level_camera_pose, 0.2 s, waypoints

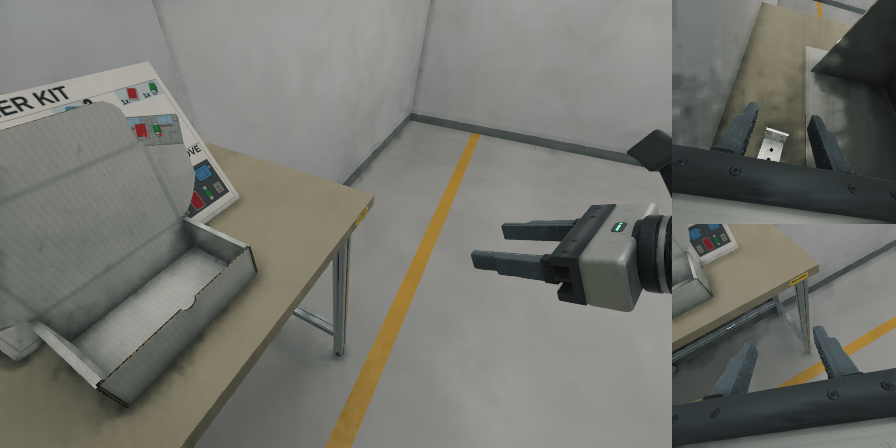R 196 247 236, -53 57 63, 76 0 65, 63. L -553 319 423, 45 53 72, 85 -1 -52, 56. Base. Head 10 42. Camera 395, 0 67 74, 100 0 0
R549562309447557563576500565063 L362580356545553572585499448056 B500500500 E500500

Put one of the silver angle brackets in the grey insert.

L363585357545553572585500447056
